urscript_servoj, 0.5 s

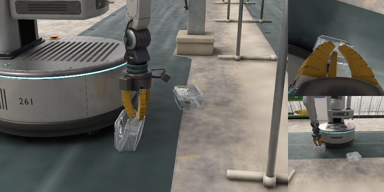R joints 38 85 101 -6 113, 331 -214 98, 0 0 -100, 48 -88 0, 14. Torso joints 18. Camera 530 -1353 575, -15 93 -34, 99 15 -1
servoj([0.6686, 1.4870, 1.7647, -0.1099, 1.9713])
rq_move(219)
set_torso([0.018])

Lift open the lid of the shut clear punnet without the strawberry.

servoj([0.6835, 1.4574, 1.8201, -0.1367, 1.9692])
rq_move(253)
